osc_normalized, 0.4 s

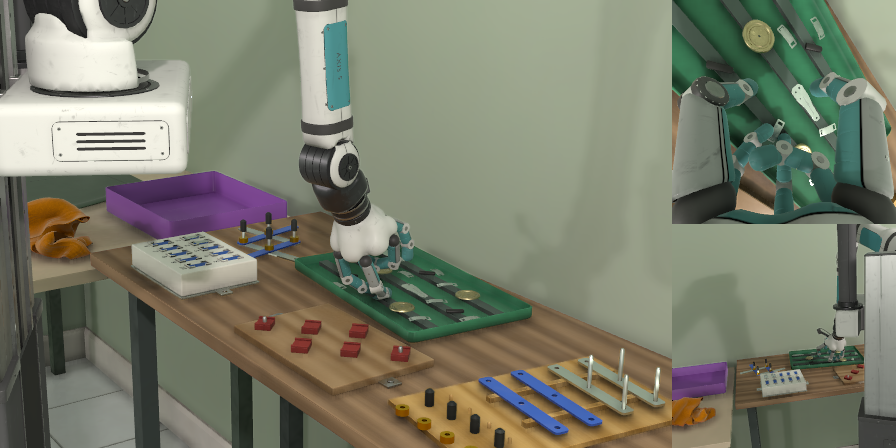R 461 359 37, 40 35 -85, 42 -89 -17, 52, tips 0 -60 147, 56 -18 146, -12 -17 93, -13 18 147, -21 -7 147. Camera 193 -1296 634, 11 95 -29, 99 -11 1

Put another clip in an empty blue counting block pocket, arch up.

[0.000, 0.004, -0.020, 0.000, 0.000, 0.000, 0.32, 0.000, 0.000, 0.000, 0.000, 0.000, 0.000, 0.000, 0.000, 0.000, -0.011, 0.006, 0.004, -0.009, -0.006, -0.002]
